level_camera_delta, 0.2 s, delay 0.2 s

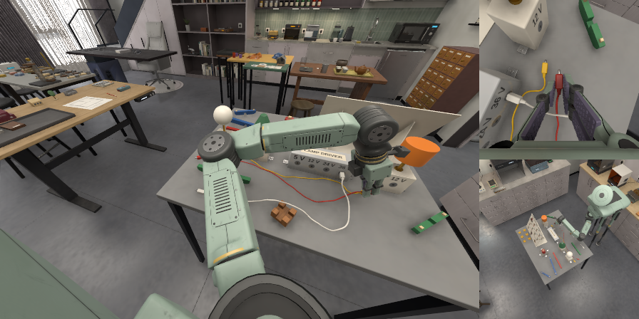R 403 404 310, 44 90 -2, 4 -4 -100, 13. Base. Camera 483, 0 67 74, 100 0 0

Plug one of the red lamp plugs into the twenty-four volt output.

R470490511496463500487
